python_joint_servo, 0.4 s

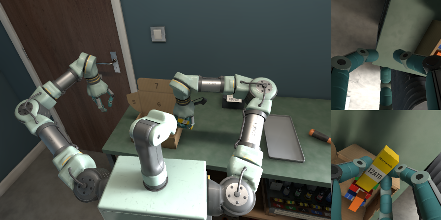R joints 114 21 -85 112 -112 117 60, 412 -48 939, 14 -2 -99, -98 11 -14, 17, tips 0 -31 147, 5 7 146, -9 5 144. L joints 127 56 -101 95 -115 129 -54, 465 347 994, 7 -4 -100, 67 -74 8, 26, tips 0 21 146, 18 -11 147, -18 -10 147. Torso joints 176. Base. Camera -300 -118 1580, 78 17 -61, 15 -99 -9
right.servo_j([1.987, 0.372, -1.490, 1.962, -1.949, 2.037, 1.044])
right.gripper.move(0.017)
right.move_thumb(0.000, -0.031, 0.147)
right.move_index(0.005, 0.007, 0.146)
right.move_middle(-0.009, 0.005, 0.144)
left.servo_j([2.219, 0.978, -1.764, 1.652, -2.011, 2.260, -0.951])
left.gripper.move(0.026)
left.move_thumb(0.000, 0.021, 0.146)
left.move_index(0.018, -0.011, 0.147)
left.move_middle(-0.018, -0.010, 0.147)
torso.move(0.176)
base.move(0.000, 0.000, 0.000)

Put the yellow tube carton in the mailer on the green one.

right.servo_j([1.951, 0.086, -1.514, 1.704, -1.983, 1.997, 1.104])
right.gripper.move(0.003)
right.move_thumb(0.000, -0.020, 0.143)
right.move_index(0.001, -0.005, 0.141)
right.move_middle(-0.006, 0.001, 0.141)
left.servo_j([2.220, 0.978, -1.763, 1.653, -2.010, 2.260, -0.950])
left.move_index(0.018, -0.010, 0.147)
